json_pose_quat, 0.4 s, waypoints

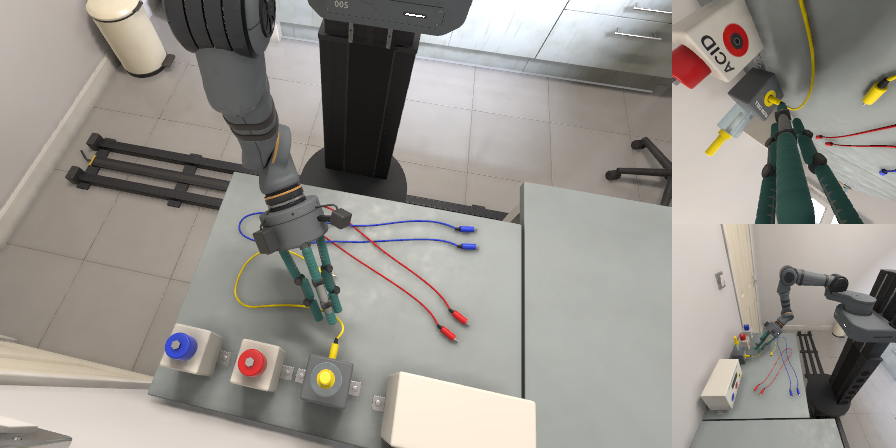R 644 62 79, 65 48 -59, -48 -35 -81, 26. Base. Camera 769 105 722, -41 -9 -91, -22 97 0
{"arm": {"position": [0.644, 0.062, 0.079], "rotation": [0.404, -0.795, 0.403, -0.203], "gripper": 0.026}, "base": [0.000, 0.000, 0.000]}

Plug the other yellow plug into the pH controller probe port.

{"arm": {"position": [0.621, 0.043, 0.073], "rotation": [0.448, -0.861, 0.214, -0.111]}}
